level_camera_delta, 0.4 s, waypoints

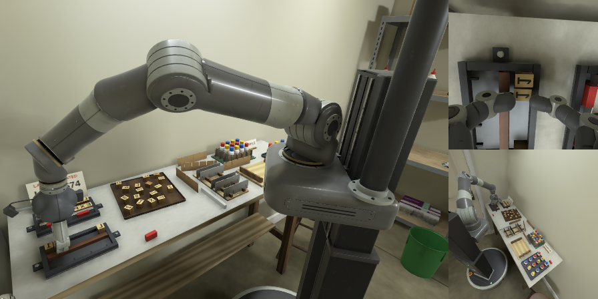R -439 540 541, -12 99 -2, -64 -6 77, 18, tips 0 -23 158, 30 117 163, 0 18 160, -30 116 164. Base. Camera 571, 2 39 92, 100 -6 0

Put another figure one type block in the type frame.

R498500499500500500497t500501499i500500501m500498499r500503497 B500500500
